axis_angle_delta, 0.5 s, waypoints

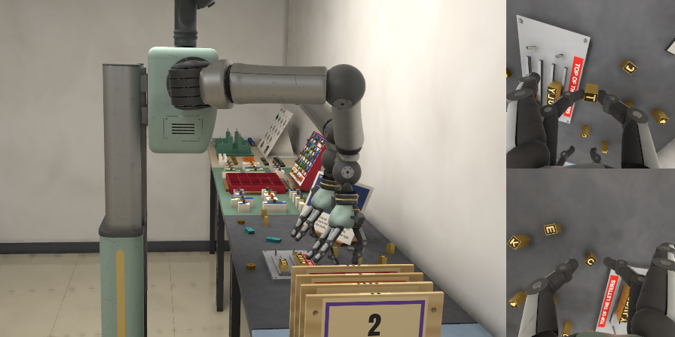R 483 -174 71, -1 -18 -98, -97 -23 6, 38, tips 0 -29 145, 23 98 133, 0 27 147, -23 98 133. L 458 1 79, -11 -1 -99, 98 19 -11, 15, tips 0 18 144, 23 -81 144, 0 -15 146, -23 -87 141. Base. Camera 52 -1687 611, 11 98 -19, 99 -11 2

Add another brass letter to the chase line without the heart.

right position: 6.9 -3.7 -1.1; rotation: 0.81 0.20 0.55 10.7; thumb: 0.0 -0.1 0.0; index: 0.0 0.4 -0.4; middle: 0.0 0.0 0.0; ring: 0.0 0.4 -0.4
left position: -11.7 -5.1 -0.2; rotation: -0.07 0.50 -0.86 6.4; gripper: 0.0; thumb: 0.0 -1.0 -0.4; index: 0.0 0.0 0.0; middle: 0.0 1.6 -0.6; ring: 0.0 -0.1 0.0
base: 0.0 0.0 0.0
